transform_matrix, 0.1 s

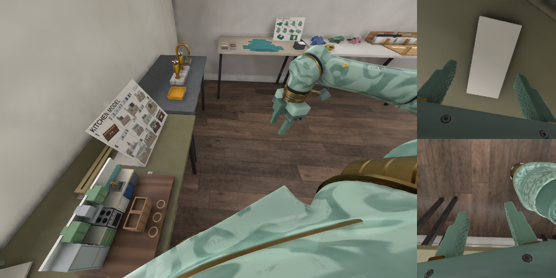R 312 -423 305, 0 0 -100, -96 26 0, 48. L 336 607 59, -2 0 -100, 97 -25 -2, 78. Base. Head -26 50. Camera 97 -33 668, 57 -28 -77, -44 -90 0
right matrix: -0.262 -0.965 -0.001 0.312 -0.965 0.262 -0.002 -0.423 0.002 0.000 -1.000 0.305; gripper: 0.048
left matrix: 0.246 0.969 -0.015 0.336 0.969 -0.246 0.005 0.607 0.001 -0.016 -1.000 0.059; gripper: 0.078
base: 0.000 0.000 0.000
head: -0.456 0.878

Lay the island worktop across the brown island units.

right matrix: -0.262 -0.965 -0.001 0.312 -0.965 0.262 -0.002 -0.424 0.002 0.001 -1.000 0.305
left matrix: 0.229 0.973 -0.012 0.337 0.973 -0.229 0.010 0.606 0.007 -0.014 -1.000 0.053
